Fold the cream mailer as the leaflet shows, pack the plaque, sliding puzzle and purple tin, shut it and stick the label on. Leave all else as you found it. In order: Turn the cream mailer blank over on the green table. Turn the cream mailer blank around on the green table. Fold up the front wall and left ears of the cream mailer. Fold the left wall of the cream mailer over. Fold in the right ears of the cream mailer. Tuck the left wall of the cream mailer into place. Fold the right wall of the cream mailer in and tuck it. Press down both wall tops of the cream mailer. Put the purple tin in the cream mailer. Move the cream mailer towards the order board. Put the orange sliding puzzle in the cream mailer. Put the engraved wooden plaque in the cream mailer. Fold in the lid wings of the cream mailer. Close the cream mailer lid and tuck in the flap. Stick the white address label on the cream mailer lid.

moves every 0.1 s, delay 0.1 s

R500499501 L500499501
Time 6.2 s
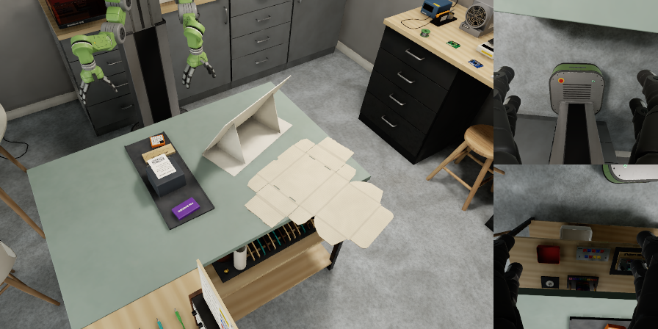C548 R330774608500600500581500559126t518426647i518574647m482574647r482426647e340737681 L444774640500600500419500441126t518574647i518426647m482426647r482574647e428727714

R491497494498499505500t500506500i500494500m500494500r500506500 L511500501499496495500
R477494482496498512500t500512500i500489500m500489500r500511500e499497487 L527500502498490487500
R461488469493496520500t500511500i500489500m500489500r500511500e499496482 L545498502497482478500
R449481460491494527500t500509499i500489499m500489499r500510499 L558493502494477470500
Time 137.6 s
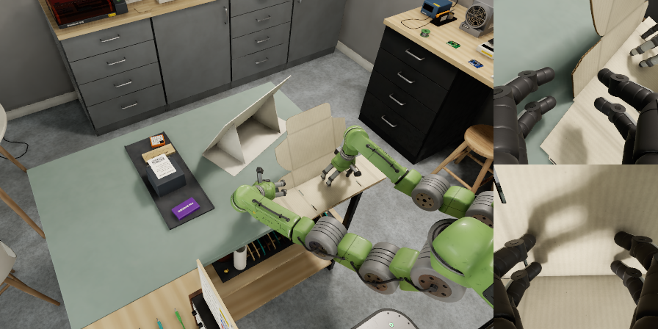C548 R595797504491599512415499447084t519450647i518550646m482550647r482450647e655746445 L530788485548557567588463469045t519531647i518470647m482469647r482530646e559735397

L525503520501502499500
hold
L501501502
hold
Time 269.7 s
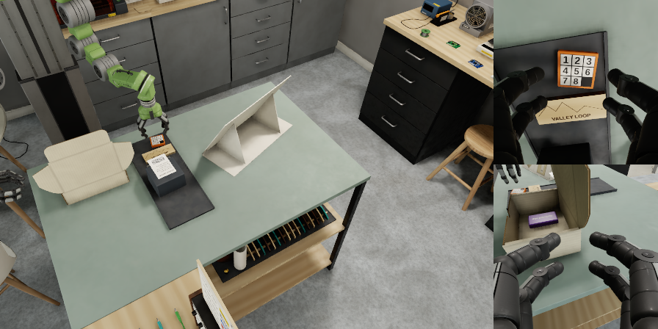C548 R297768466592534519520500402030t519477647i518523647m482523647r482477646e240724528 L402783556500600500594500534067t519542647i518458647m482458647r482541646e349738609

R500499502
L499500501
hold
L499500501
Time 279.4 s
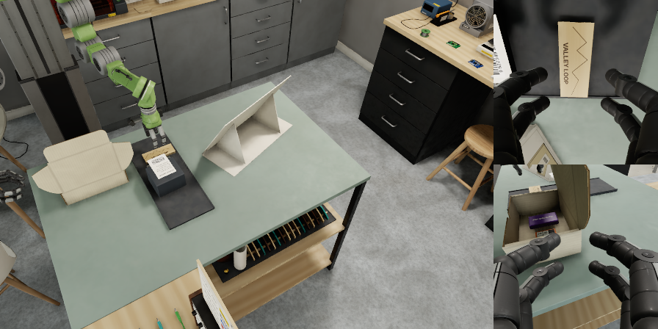C548 R297768466592534519520500402030t519477647i518523647m482523647r482477646e240724528 L407776537500600500449500586061t519539646i518462646m482461646r482539646e357720596

L499529500
L498518501
L499506501
hold
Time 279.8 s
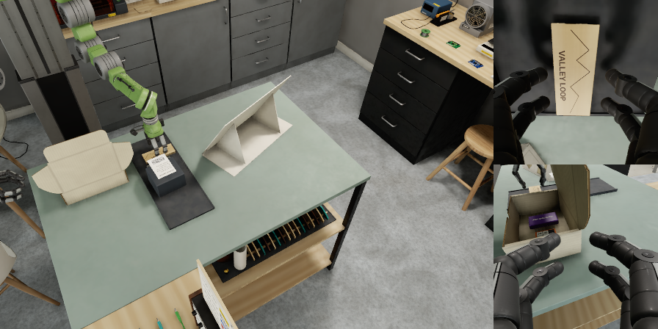C548 R297768466592534519520500402030t519477647i518523647m482523647r482477646e240724528 L407788537500600501449499586061t519539646i518462646m482461646r482539646e357726596

hold
L499506501
L499513501
L499516501
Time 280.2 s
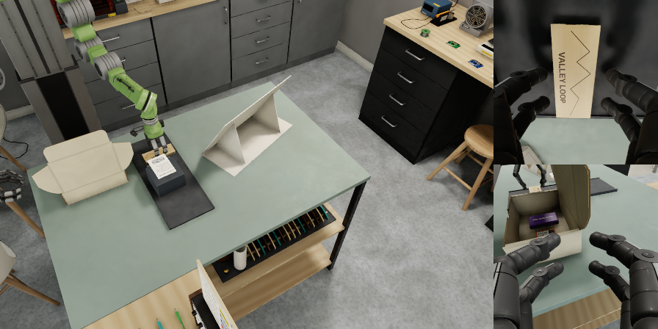C548 R297768466592534519520500402030t519477647i518523647m482523647r482477646e240724528 L406790537500600500449500586061t519539646i518462646m482461646r482539646e357726596

L500514501
L500510501
L500507501
hold
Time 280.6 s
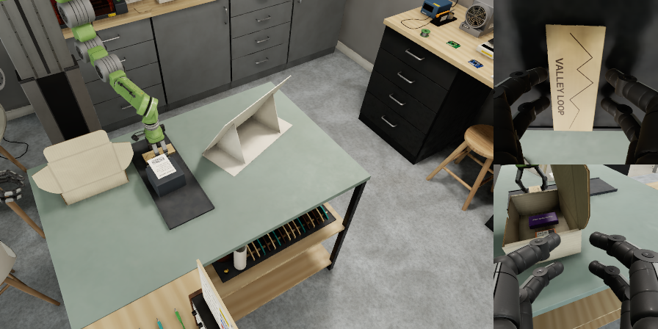C548 R297768466592534519520500402030t519477647i518523647m482523647r482477646e240724528 L407795537500600500449500586061t519539646i518462646m482461646r482539646e357729596

hold
hold
Lt500495500i500505500m500505500r500495500
hold
Lt500495500m500505500r500495500
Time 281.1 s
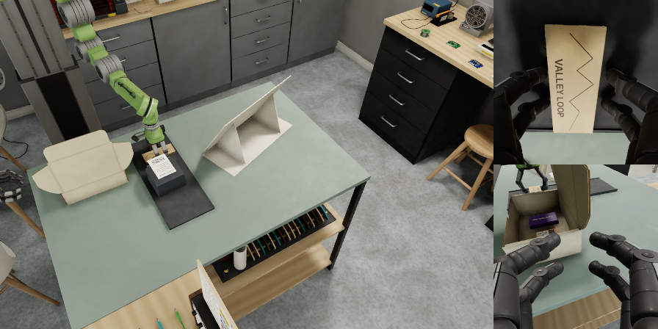C548 R297768466592534519520500402030t519477647i518523647m482523647r482477646e240724528 L406796537500600500449500586060t519538647i518462646m482462646r482538646e357729596

Lt500495500i500505500m500505500r500495500
Lt500499500i500501500m500501500r500499500
Lt500493498i500511498m500510498r500490498
Lt500486497i500521495m500521495r500480495
Lt500481495i500528492m500528492r500472492
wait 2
L499484501
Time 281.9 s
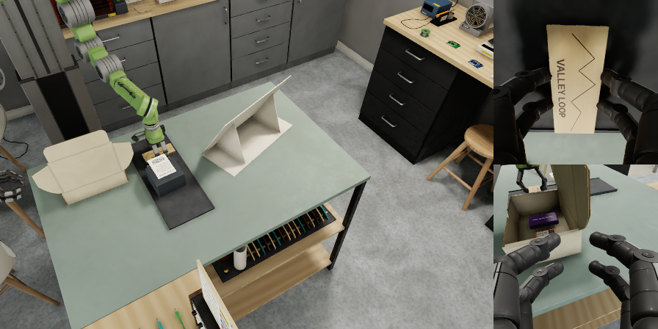C548 R297768466592534519520500402030t519477647i518523647m482523647r482477646e240724528 L406796537500600500449500586049t519533646i518468646m482467646r482533646e357729596

L498469501499502500500
L491463499500511500500
L483468497500520500500
L477472495500527500500
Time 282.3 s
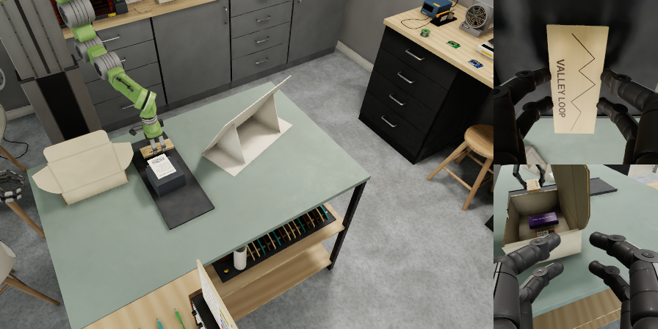C548 R297768466592534519520500402030t519477647i518523647m482523647r482477646e240724528 L405786537500600500454500589049t519533646i518468646m482467646r482533646e355726597

L474476494500530500500
L474478494501531500500
L474479494501531501500e491497497
L473480492500531501500
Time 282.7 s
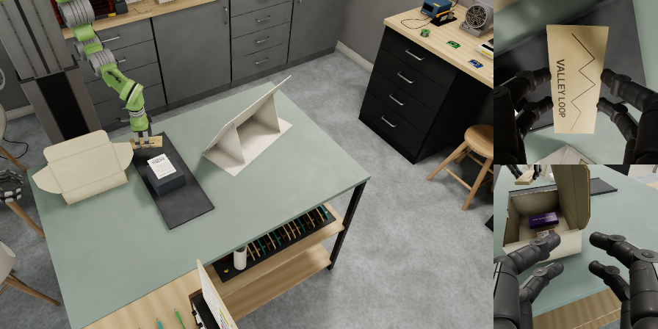C548 R297768466592534519520500402030t519477647i518523647m482523647r482477646e240724528 L395776534501600500493500600049t519533646i518468646m482467646r482533646e350723597

L471482489500531501500
L466487483500531500500
L460494476500531500500
L457500470500530501500
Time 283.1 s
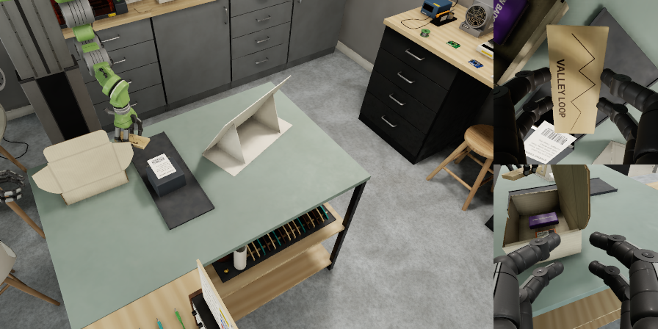C548 R297768466592534519520500402030t519477647i518523647m482523647r482477646e240725528 L383769529500600500538500593049t519533646i518468646m482467646r482533646e346722596

L455503466500530501500
L456504465500530500500
L458507467500529500500
L469520474499522501500
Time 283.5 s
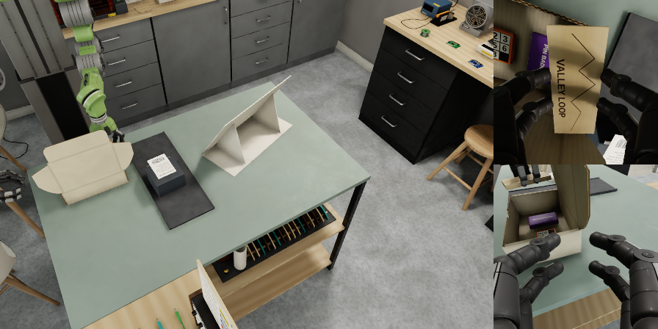C548 R297768466592534519520500402030t519477647i518523647m482523647r482477646e240725528 L364770516500600500574499567049t519533646i518468646m482467646r482533646e340722588

L480535483499514501500
L492542492499507500500
L499539497
L502529500
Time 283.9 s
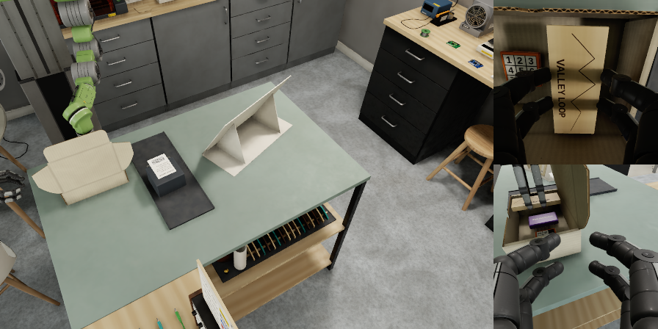C548 R297768466592534519520500402030t519477647i518523647m482523647r482477646e240725528 L354782507500600501588499548049t519533646i518468646m482467646r482533646e337728582

L503518500
L502511501
L501510501t500486497i500520495m500520495r500480495
L500506502t500495499i500507499m500507499r500493499
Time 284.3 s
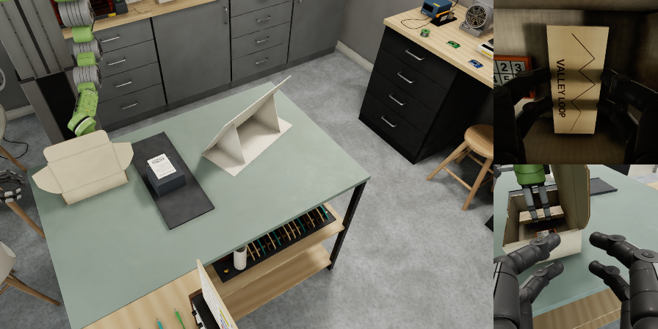C548 R297768466592534519520500402030t519477647i518523647m482523647r482477646e240725528 L354792506500600500588500548049t519533646i518468646m482467646r482533646e337732582

Lt500501500i500499500m500499500r500501500
Lt500501500i500499500m500499500r500501500
Lt500502500i500499500m500499500r500501500
Lt500502500i500498500m500498500r500502500
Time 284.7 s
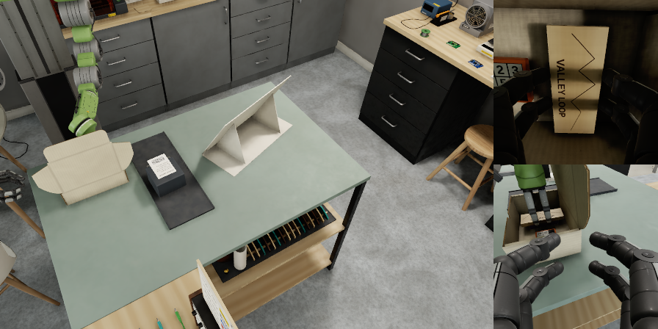C548 R297768466592534519520500402030t519477647i518523647m482523647r482477646e240725528 L354793506500600500588500548054t519535646i518465646m482465646r482535646e337733582

Lt500506500i500494500m500495500r500506500
Lt500507500i500492500m500492500r500508500
Li500494500m500494500r500506500
hold
hold
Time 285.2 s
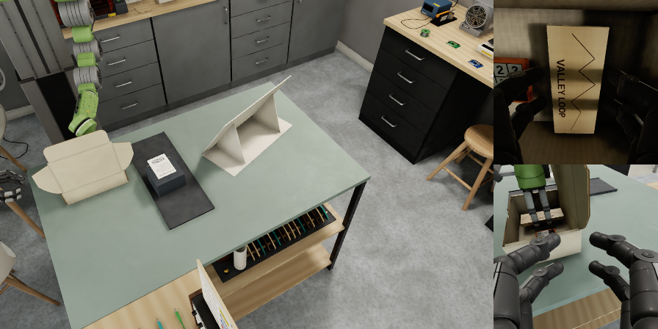C548 R297768466592534519520500402030t519477647i518523647m482523647r482477646e240725528 L354793506500600500588500548068t519542646i518458646m482458646r482542646e337733582

hold
R511480504498497500500t500503499i500497499m500497499r500503499 L500503502497500499500
R521462506496494500500t500510497i500487496m500487496r500513496 L499506503494500497500
R526452508495492500500t500503499i500497499m500497499r500503499 L499508504493499496500
R526452509496493499500t500509497i500487496m500487496r500512496 L500507504493499496500
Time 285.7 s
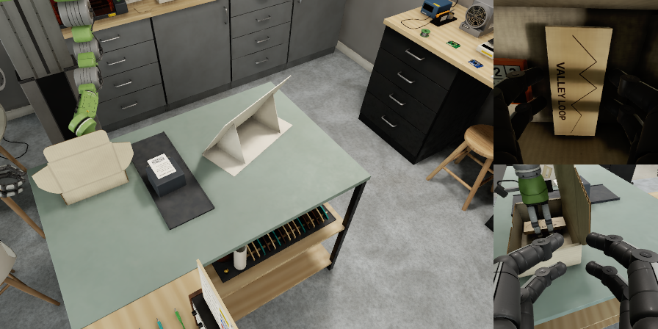C548 R302758467591535523526497403018t519483645i518516645m482516645r482484645e242722529 L354795507503600495588500548068t519542646i518458646m482458646r482542646e336735585

R526452508496493499500t500497501i500505502m500505502r500495502 L499508504493500496500
R525454507496492499500 L499507503493500496500
R526455507497493499500t500495502 L499505503
R528461509497494500500 L500506502499500499500
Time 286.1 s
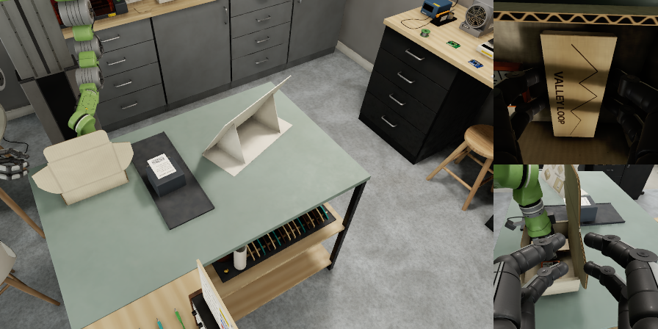C548 R313739470588536531536491407021t519481646i518518646m482518646r482482646e247714528 L354797507508598485587501549068t519543646i518458646m482458646r482542646e334740592

R533479513498495500500e509490498 Li500499501e500506500
R536497517t500502500i500498500m500498500r500502500 Li500498501
R529505515t500504500i500496500m500496500r500504500 Lt500499501i500498502
R517505510499500500500t500504500
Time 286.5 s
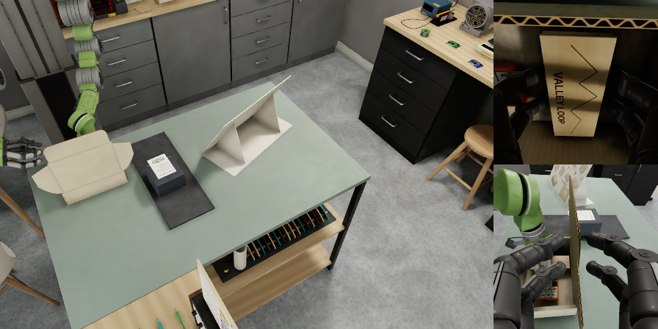C548 R327732475586537535541489409022t519481646i518519646m482519646r482481646e253710528 L354797507508598484588501548069t519543646i518458646m482458646r482542646e334742592

R510504506t500504500i500496500m500496500r500504500
R508505505t500503499i500495499m500495499r500505499
R506502503t500511495i500483493m500483493r500516493 Lt499500500i500498501
Rt500501499i500497499m500497499r500502499
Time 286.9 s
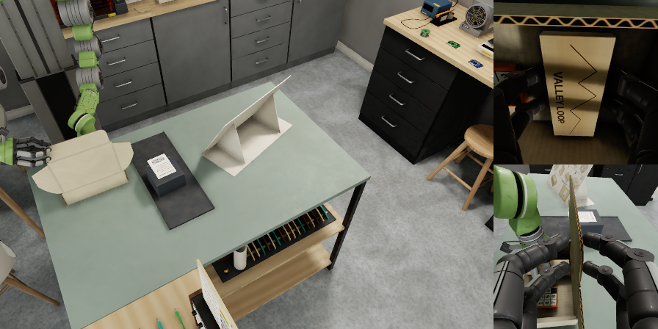C548 R331734478586537535541488410011t519486646i518514646m482514646r482487646e255712530 L354797507508598484588501548068t519543647i518458647m482458646r482542646e334742592

Rt500507498i500490496m500490496r500510496
Rt500512495i500483491m500482491r500518491 Li500497501
R500500501t500522488i500470481m500470481r500531481
hold
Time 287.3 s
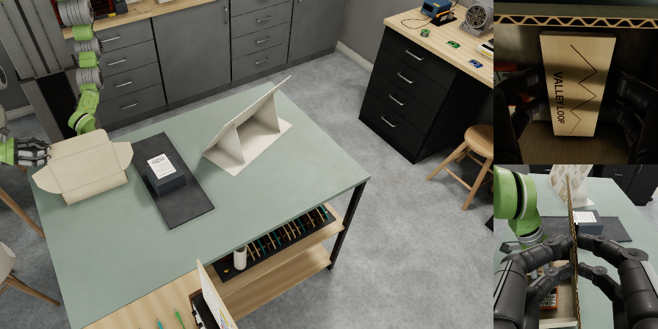C548 R331734478586537534541488410000t519493644i518506643m482506643r482493643e256712530 L354797507508598484588501548068t518542647i518458646m482458646r482542646e334742592

Rt500519489r500528482
Li500497501
hold
hold
hold
Lt501500500i500496501
R500500499
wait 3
R497502503488499493500
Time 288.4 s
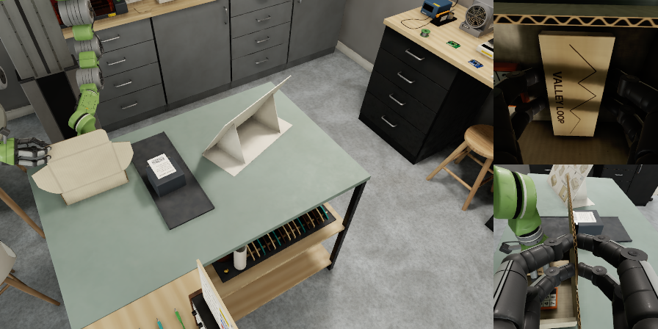C548 R331734477586537535541488410000t519493643i518506643m482506643r482494643e256712530 L354797507508598484588501548068t519542646i518458646m482458646r482542646e334742592

R495503506477498486500
R494505508471497484500 Lt500501500
R494506508470496485500 Lt500501500
R495508507469495486500 Lt500501501
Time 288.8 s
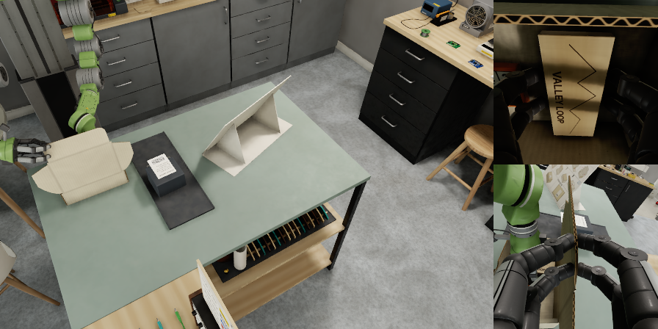C548 R330734479591532527539460417000t519494643i518507643m482505643r482492643e253719536 L354797507508598484588501548069t519542646i518457647m482458646r482542646e334742592

R496510506469494487500t500517490i500471481m500474483r500531481
R496512505468495487500 Lt500502501
R497514504467495488500
R497514504467496489500
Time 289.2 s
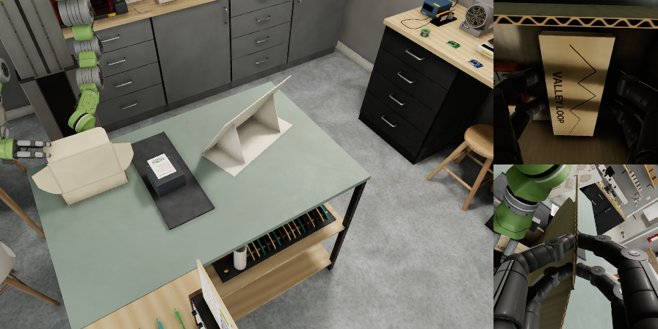C548 R329737482594526521533422447000t519494643i518507643m482505643r482492643e251728543 L354797507508598484588501548068t518542647i518458647m482458646r482542646e334742592

R497515503467496490500 L500507502
R498516502466498491500
R499516501465499492500 Lt500502500
R499516500465500492500
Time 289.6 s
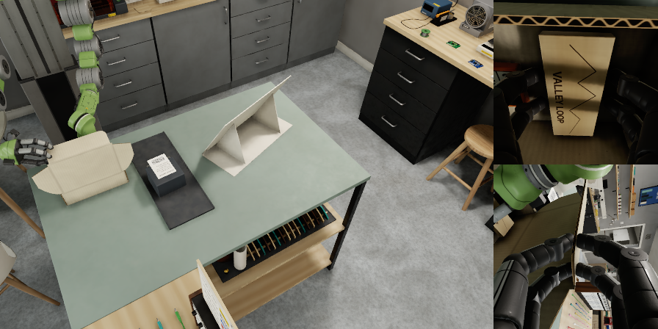C548 R328742483597521514523403490000t519494643i518506643m482505643r482492644e249736549 L354797507508598484588501548068t518542647i518457647m482458646r482542646e334742592

R500516500465502492500
R501515499465504492500
R501515498464505492500m500475484r500531479 Lt500503500
R502514496464507491500 Li500496501
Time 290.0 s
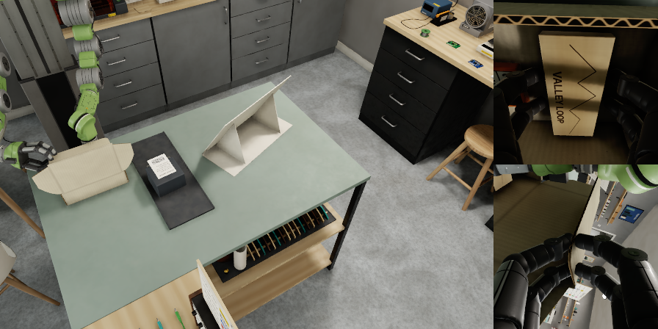C548 R328748483599515503513408538000t519493644i518506643m482505643r482491644e247744556 L354797507508598484588501548068t518542647i518458647m482458646r482542646e334742592

R503512495467508491500t499520488i500473483r500532478
R502508497479506495500
R500503499493503499500t500516491i500479488m500481489r500527484
R497498503508498502500t500506497i500492497m500493497r500510496
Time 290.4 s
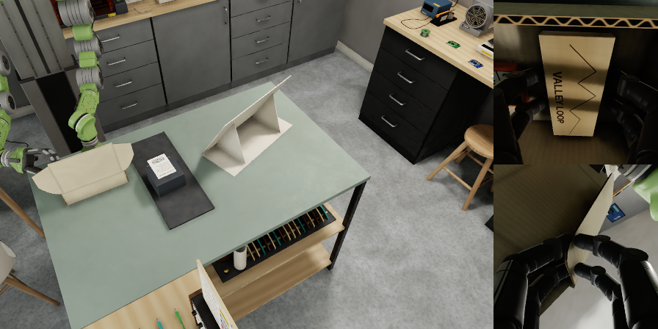C548 R329752481600502491508431572000t518491645i518506643m482505643r482490645e246751561 L354797507508598484588501548069t518542647i518458647m482458646r482542646e334742592

R495494507520493504500t501500500i500501500m500501500r500500499
R495490507530490504500t500499500r500499500
R495488505536490503500t500498500i500502500m500502500r500498500e503497481 Le499501501
R495488503536491501500t500497500i500502500m500502500r500498500
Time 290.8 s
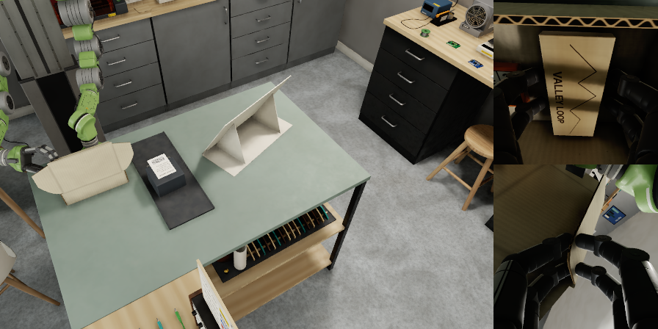C548 R328750484600506500505415553001t519491645i518508643m482506643r482489645e247748558 L354797507508598484588501548069t518542647i518458647m482458646r482542646e334742592

R493489502533494499500t500494500i500506501m500507501r500494500
R486490500527497499500t500490501i500513502m500514502r500490501
R478493499520498499500t500491501i500515502r500491501
R470495497513499496500t500493501i500514502m500509502r500493501
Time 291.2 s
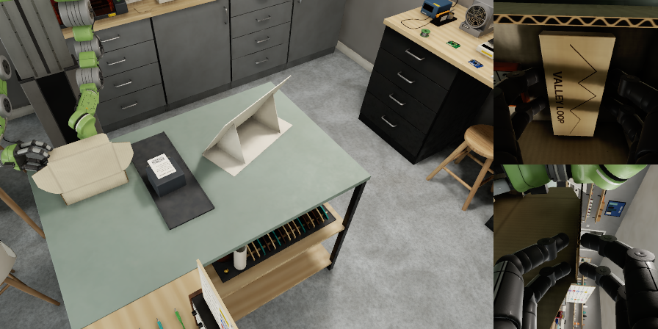C548 R324746485599501511500400509015t519484645i518515644m482513644r482484646e246747553 L354797507507598484588501548069t518543647i518458647m482458646r482542646e334741592

R466497496508500493500i500504501 Li500495500
R476499497504500495500i500499501
hold
Li500495501
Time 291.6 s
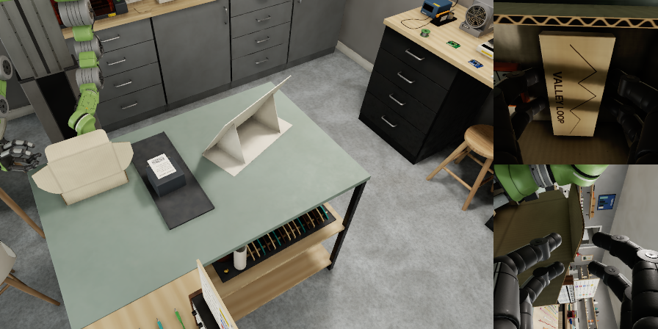C548 R312744483599493511494400495032t519477646i518525646m482522646r482478646e243748553 L354797507508598484588501548069t518543647i518458646m482458646r482542646e334741592

R502500501m500501500
hold
hold
R501500501 Li500495501
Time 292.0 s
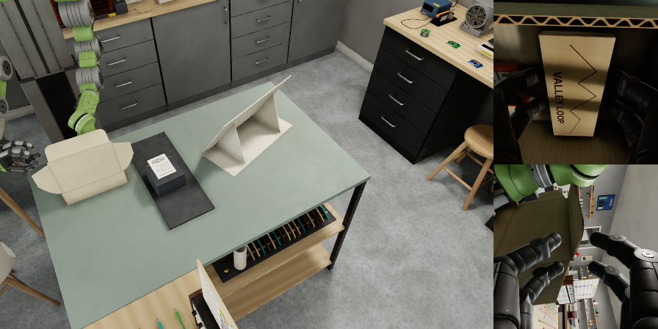C548 R312744483599493512493400496030t519477646i518523647m482523646r482477647e243748553 L354797507508598484588501548069t518543647i518458646m482458646r482542646e334741592

hold
Li500494501
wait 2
R499500495509503508500t500501500i500499500m500499500r500501500 L500494503
R497499488519507517500t500507498i500489497m500490497r500510497 L499480504t500498500i500500501m500503500r500497500
R495498485523509521500t500502500i500498500m500498500r500502500 L494458510t500491500i500510500m500509500r500491500
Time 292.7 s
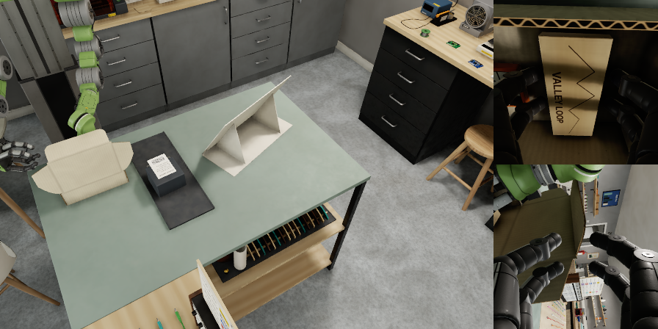C548 R312745481600499509501401487029t519478646i518523647m482523646r482478646e243747553 L354795507508599485588500548075t518544647i518454647m482458646r482542646e334741592

R494498486523509521500t500504499i500493498m500494498r500507498 L490445520500499500500t500488500m500512500r500488500
R494498487522509522500t500513496i500482493m500482494r500518493 L496446524500494504500t500488500i500511499m500512500r500488500
R495498486522509522500t500501500i500497500m500498500r500503500 L506457522501489508500t500488500i500512499m500512500r500488500
R497499484523509522500t500496502i500506503m500505503r500494503 L519471518501482513500t500488500i500512500m500512500r500488500
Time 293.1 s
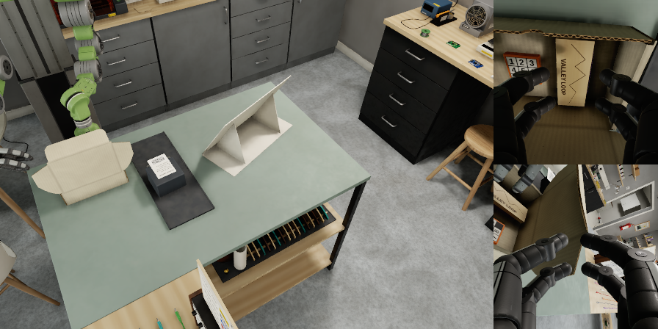C548 R309745475596528501525415454005t519488644i518509642m482510643r482491642e243741551 L352775514506599484585504553049t518531647i518466647m482470646r482530646e333735597

R498499483523509522500 L529481514501477517500t500493500i500512500m500506500r500494500
R497499483523509522500i500507502 L533486514500474520500t500495500i500506500m500505500r500496500
R497499484523509522500 L533486515500474520500t500497500i500505500m500503500r500497500e523487501
R497499486522509521500e507477482 L532485516500474519500t500494498i500508498m500508498r500492498e523491502
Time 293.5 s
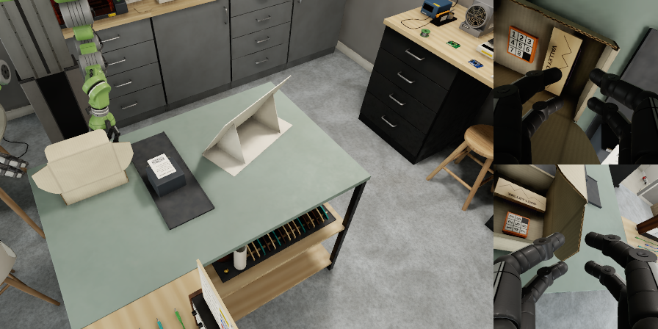C548 R307746467584555504539446425022t519481647i518518647m482518647r482482647e245731541 L363767520486598484560521577028t518521647i518477647m482479646r482522646e340727598

R500502489520509520500e507490485 L531485516500474518500t500484494i500522492m500522492r500478492e523489503
R515517499515506514500 L530487516500474519500t500498499i500503499m500503499r500497499e523491504
R529525508508502508500 L531484512500475518500t500505502i500495502m500494502r500506502e524491503
R524522511503501503500 L532484502500475518500
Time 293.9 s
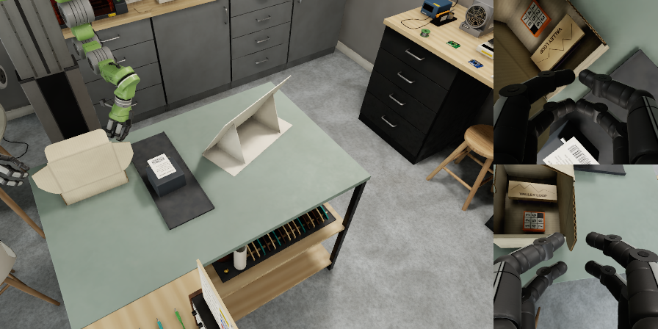C548 R310751464570571513540477411022t519481647i518519647m482518647r482482647e250723531 L375761525468591475519532593007t518512644i518489643m482491643r482510643e349723600

L532482493500474519500
L531480487500474519500r500502501
Re499484500 L530479484499474518500e528490491
Re501484500 L528480483499475517500e525495493
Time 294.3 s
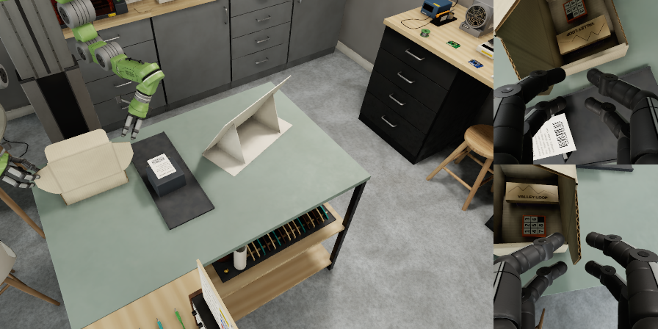C548 R315754466569572513539478411022t519481647i518519647m482518647r482482647e253725532 L389753521455581462476530592022t518519647i518481646m482481646r482519646e360716598

L523485482499476516500e519497494
Re501499498 L502504478499483511500e505507494
L482521476500491505500
L479520484500497501500
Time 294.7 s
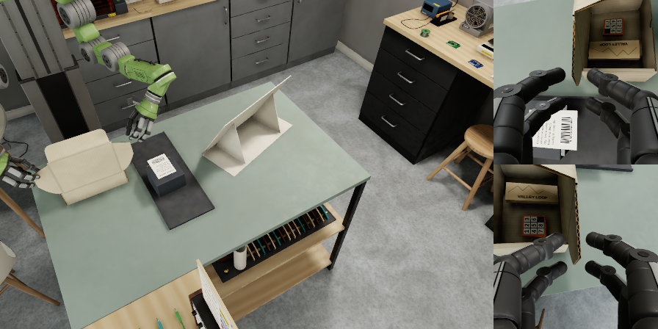C548 R315754466569571513539478411022t519481647i518519647m482518647r482482647e253725532 L394751512453572449445521581022t518519647i518481646m482481646r482519646e367715596

L490507494
hold
hold
hold
